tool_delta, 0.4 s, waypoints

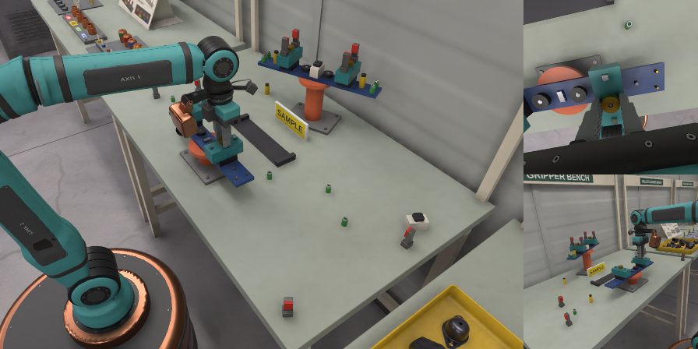R -103 634 836, 0 100 0, 60 0 -80, 27. Base. Camera 787, 0 67 74, 100 0 0

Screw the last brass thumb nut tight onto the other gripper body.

R500500500500500468513 B500499500
